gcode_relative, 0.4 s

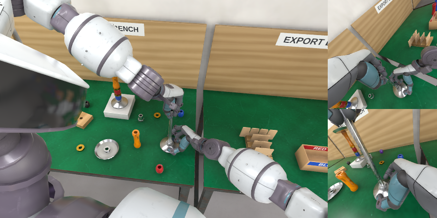R 606 -21 21, -28 72 -64, 93 36 -1, 37, tips 23 19 142, 22 98 143, 9 54 93. L 601 -24 233, 1 1 -100, -97 23 0, 1, tips 23 -47 153, 33 -67 154, 8 -70 154. Base. Camera 56 -215 865, 64 26 -73, 39 -92 1

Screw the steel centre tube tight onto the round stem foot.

T1 G91 G1 X0.0 Y0.0 Z0.0 A0.0 B0.0 C0.0 S35.5
T2 G91 G1 X-0.4 Y1.8 Z0.1 A0.1 B0.4 C-35.8 S0.1
